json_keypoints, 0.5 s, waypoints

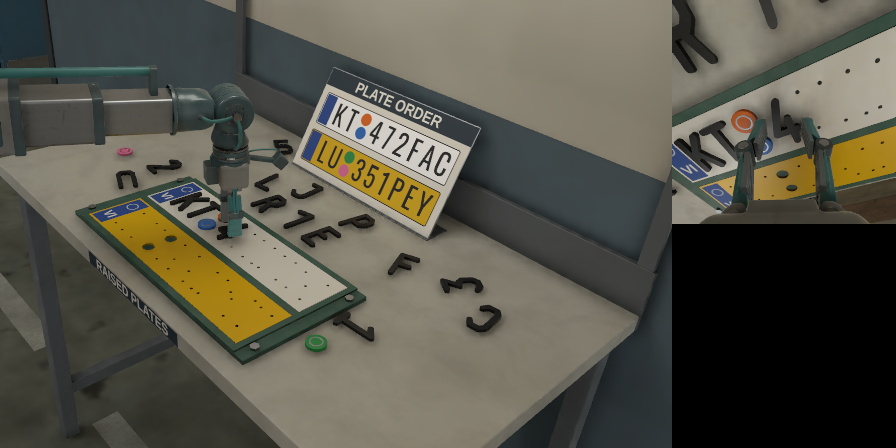R 657 -227 28, 0 0 -100, -36 -93 0, 45. Camera -6 -1157 710, 61 60 -51, 73 -68 7
{"arm": {"points": [657.2, -226.3, 148.0, 668.9, -196.5, 27.9, 645.4, -256.9, 28.1]}}

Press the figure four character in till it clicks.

{"arm": {"points": [657.7, -225.5, 147.8, 664.7, -207.4, 27.7, 650.3, -244.5, 27.9]}}
